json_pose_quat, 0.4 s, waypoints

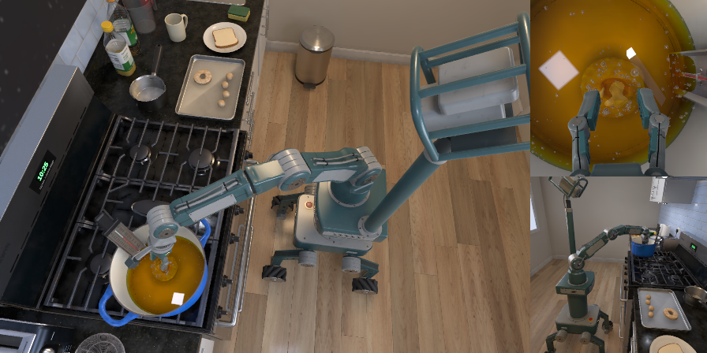R 620 422 1028, 21 32 -92, 84 -54 0, 34. Base. Camera 299 620 2052, 4 -45 -89, -99 -13 2
{"arm": {"position": [0.620, 0.422, 1.028], "rotation": [0.093, -0.860, -0.471, -0.174], "gripper": 0.034}, "base": [0.000, 0.000, 0.000]}

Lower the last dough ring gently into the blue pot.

{"arm": {"position": [0.617, 0.424, 1.045], "rotation": [0.093, -0.859, -0.473, -0.175]}}
